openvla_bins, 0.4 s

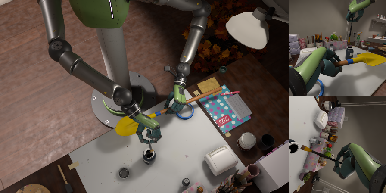R 22 193 1136, 1 99 13, 100 -1 -3, 0, tips 19 35 107, 20 52 108, 7 45 62, -10 43 56, -22 42 50. L 109 69 1405, -54 77 33, -32 -55 77, 7, tips 16 -34 124, 21 -61 125, 4 -50 126, -12 -50 121, -27 -52 109. Camera 1387, -3 -46 -89

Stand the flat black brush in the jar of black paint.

129 131 133 124 123 127 0 128 128 128 128 128 128 128 128 128 128 128 128 128 128 128 128 128 128 128 128 128 0 128 128 128 128 128 128 128 128 128 128 128 128 128 128 128
